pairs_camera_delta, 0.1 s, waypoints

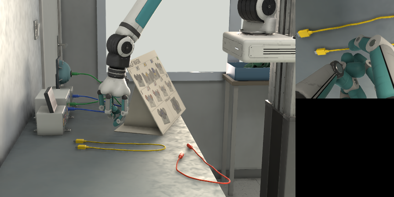R -124 73 1615, -14 97 22, 30 25 -92, 26, tips 0 31 91, 21 -7 146, 13 18 147, 9 -5 126, 18 4 106. Base. Camera 515, 1 -98 -22

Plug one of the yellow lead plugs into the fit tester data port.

position x=-58 y=+7 z=+18 rotation rx=+0.1 ry=-1.1 rz=+0.0 grip=+3 thumb thumb_x=+0 thumb_y=-4 thumb_z=+9 index index_x=+0 index_y=-1 index_z=+0 middle middle_x=+0 middle_y=+0 middle_z=+0 ring ring_x=+1 ring_y=-8 ring_z=-10 little little_x=+3 little_y=+5 little_z=-11 | base forward=+0 left=+0 turn_left=+0.0
